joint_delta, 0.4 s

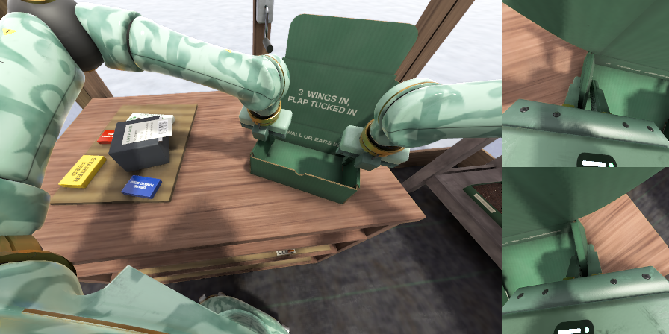R joints 140 24 -125 111 104 -68 105, 584 -109 38, 37 0 -93, 0 -100 0, 9. L joints 127 32 -108 112 102 -86 107, 586 115 41, 38 0 -92, -2 -100 -1, 19. Torso joints 131. Base. Camera 238 28 371, 56 22 -80, 37 -93 0

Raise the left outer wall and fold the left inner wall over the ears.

R496505500499498503492498 L498496499496501498496490 B500500500
